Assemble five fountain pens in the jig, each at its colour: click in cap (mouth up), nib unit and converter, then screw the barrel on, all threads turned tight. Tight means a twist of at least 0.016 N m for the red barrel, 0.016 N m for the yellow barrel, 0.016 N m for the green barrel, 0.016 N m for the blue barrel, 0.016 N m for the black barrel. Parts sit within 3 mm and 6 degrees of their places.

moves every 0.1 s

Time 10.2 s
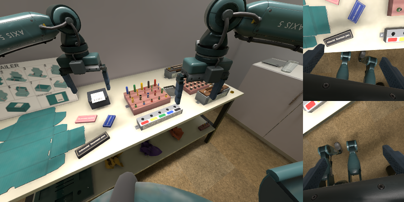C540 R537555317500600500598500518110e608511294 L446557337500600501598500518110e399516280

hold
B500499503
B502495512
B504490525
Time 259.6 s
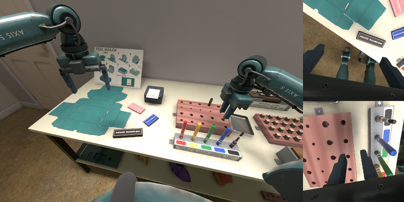C540 R581588334500600501495501400028e626552275 L446557337500600501598500518110e399516280

R507505534500481500500
R507505534500481500500
R508506533501481500500e488500519
R508506533501482500500e488497519
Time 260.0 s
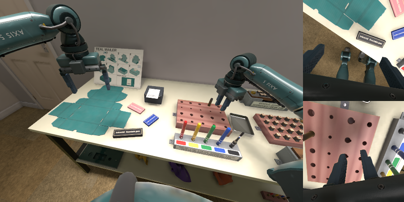C540 R584591349500600501523501403028e620556284 L446557337500600501598500518110e399516280

R508505534501482500500
R506507534500481500500
R507508533500481500500
R507507532500481500500
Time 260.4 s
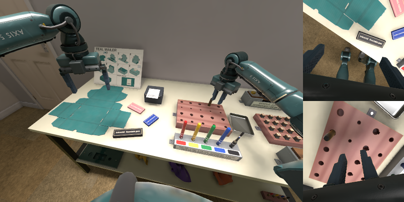C540 R587593363500600500549500413028e612556293 L446557337500600501598500518110e399516280

R506507530501481500500
R505508527501482500500
R505508522501482500500
R504509517500481500500
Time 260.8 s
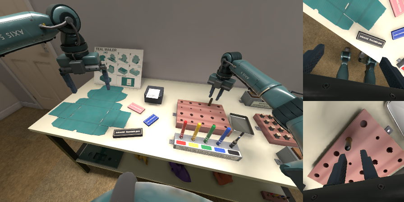C540 R590597374500600501571501429028e605555300 L446557337500600501598500518110e399516280

R503511512500482499500
R501518507501489500500
R500525502
R500525500500500500500
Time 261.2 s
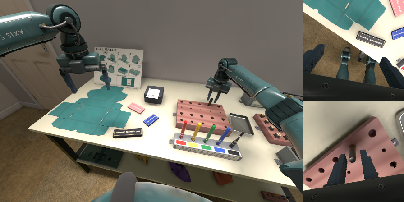C540 R590605377500600501579501439028e602556302 L446557337500600501598500518110e399516280

R500520500
R500512500
R500506500
hold
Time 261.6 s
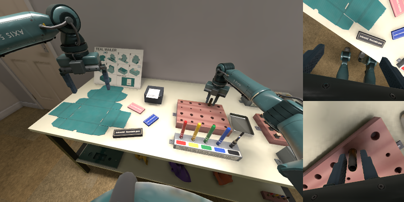C540 R590610377500600501579500439028e601559302 L446557337500600501598500518110e399516280

hold
hold
R501498501
R501497502
R500497501
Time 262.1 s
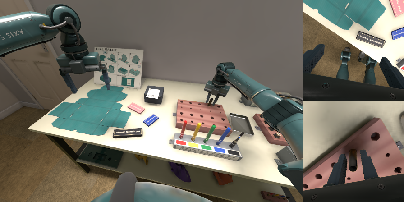C540 R590609377500600501579501439028e601558302 L446557337500600501598500518110e399516280

hold
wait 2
R500500500500500500472
hold
hold
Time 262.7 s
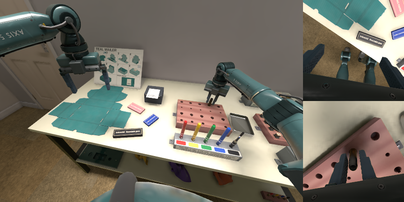C540 R590609377500600501579501439019e601558302 L446557337500600501598500518110e399516280

hold
hold
hold
R500496500
R500489500
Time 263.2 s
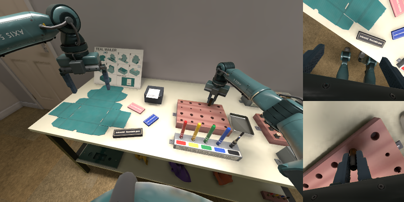C540 R590608377500600501579500439013e601558302 L446557337500600501598500518110e399516280

R500481501
R500476501
R500476491500498500500
R500477475500495500500
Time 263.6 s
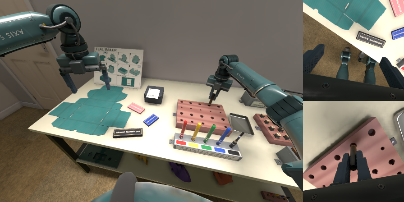C540 R590599376500600501580500440013e603555302 L446557337500600501598500518110e399516280

R500479460500492500500
R500479453500491500500
R500480450499491500500
R500481449499492501500
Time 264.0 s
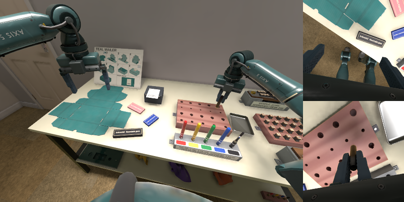C540 R590590357501600502587500450013e617553288 L446557337500600501598500518110e399516280

R500481448499492501500
R500481448499492500500
R500482448499491500500
R499483448500491501500
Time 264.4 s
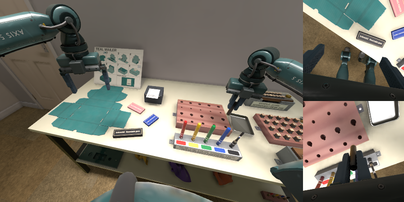C540 R590582335501600502592500461013e628545272 L446557337500600501598500518110e399516280

R499485450500491501500
R500488454499492500500
R500492463499492500500
R500498472499491501500
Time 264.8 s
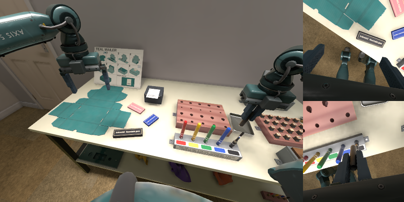C540 R590577316501600502596500473013e633532254 L446557337500600501598500518110e399516280

R500502483499493501500
R500503493
hold
hold
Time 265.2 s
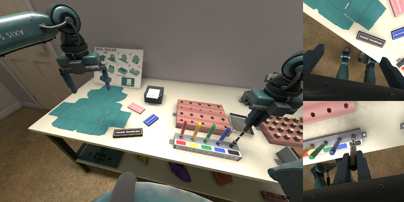C540 R590578311500600501598500479013e634529250 L446557337500600501598500518110e399516280

hold
R500502500
R500506499
R500513499
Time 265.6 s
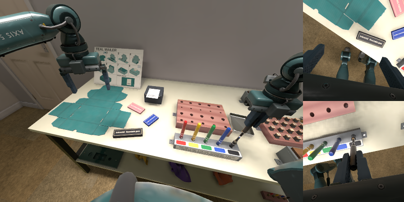C540 R590580311500600501598500479013e634529249 L446557337500600501598500518110e399516280

R500518500
R500522501
R500523500
R500520500
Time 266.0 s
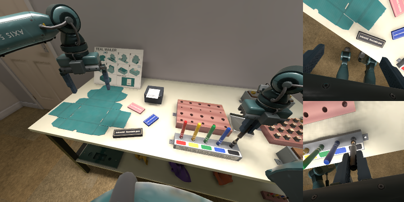C540 R590589311500600501598501479013e634529249 L446557337500600501598500518110e399516280

R500515500
R500510500
R500505500
R500502500
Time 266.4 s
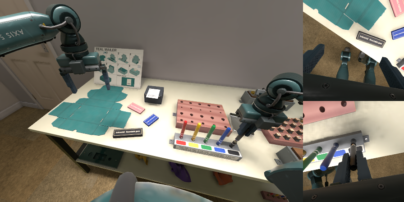C540 R590593311499600501598501479013e634529250 L446557337500600501598500518110e399516280

hold
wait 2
R499501499
R499503499
R500505499
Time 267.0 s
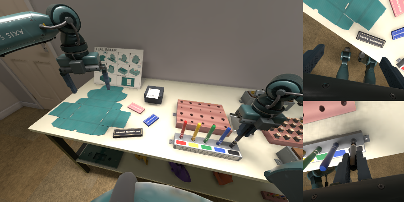C540 R590594311499600501598501479013e634529250 L446557337500600501598500518110e399516280

R500506500501500499500
R500506500
R500506500500500500500
R500504500
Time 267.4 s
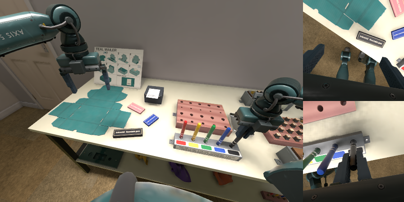C540 R590596311500600501598500479013e634529250 L446557337500600501598500518110e399516280

hold
hold
R500502500500522500500
R500502501501544500500
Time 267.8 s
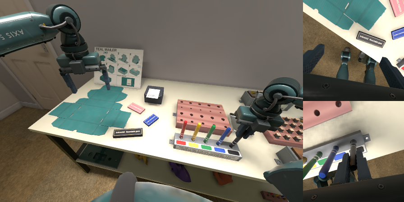C540 R590596311500600501591500459013e634529250 L446557337500600501598500518110e399516280

R500502501501553500500
R500502501501554501500
R500502501501554501500
R500502501501555500500
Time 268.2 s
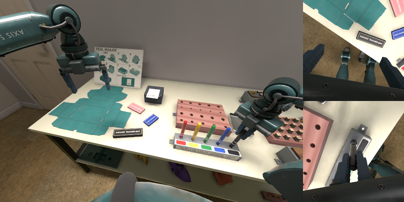C540 R590596311500600501535501406013e634529251 L446557337500600501598500518110e399516280

R500502501501555500500
R500502501502554500500
R501502501502554500500
R501502501501555500500
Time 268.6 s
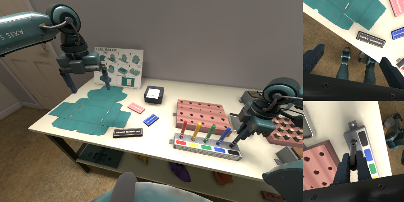C540 R590596311500600501458501409013e634528251 L446557337500600501598500518110e399516280

R501502501501555500500
R501502501501554500500e500504501
R501502501501554500500
R501502501501555500500
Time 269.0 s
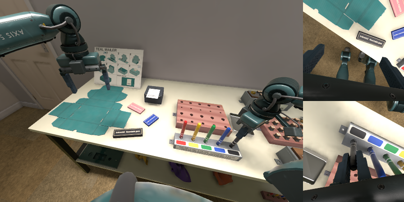C540 R590596311500600501406500466013e634529251 L446557337500600501598500518110e399516280

R501502501501555499500
R501502501501554499500
R501502500501554500500
R501502500501555500500
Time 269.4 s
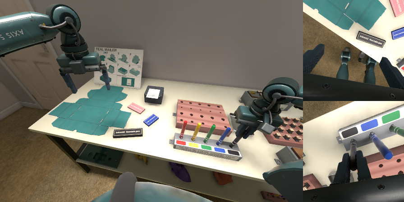C540 R590596311500600501410500543013e634529251 L446557337500600501598500518110e399516280

R501502500501555499500
R501502500501555499500
R501502500501554500500
R501502500501554500500
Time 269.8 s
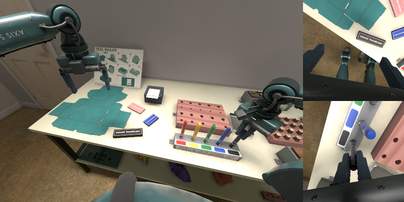C540 R590596311500600501467499594013e634528251 L446557337500600501598500518110e399516280

R501502500500555500500
R501502500500555500500e500503501
R501502500501554500500
R501502500501551500500
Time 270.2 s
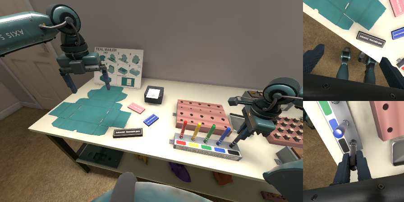C540 R590596311500600501544499590013e634529251 L446557337500600501598500518110e399516280

R501502500500533500500
hold
hold
hold
R500502500500500499510
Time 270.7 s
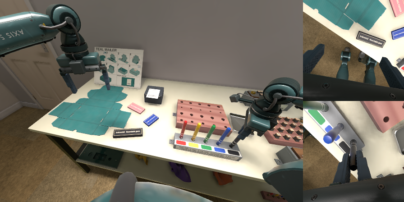C540 R590596311499600500560500580013e634528250 L446557337500600501598500518110e399516280

R500502500500500499507
hold
hold
R500500500500488500500
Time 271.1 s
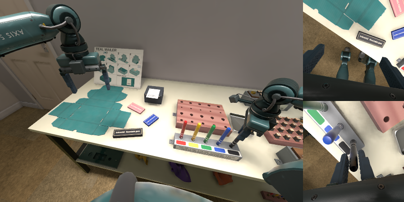C540 R590597311500600500560500580020e634529251 L446557337500600501598500518110e399516280

R501500500500466500500
R501500500500450500500
R500500500499444499500
R500500500499443499500
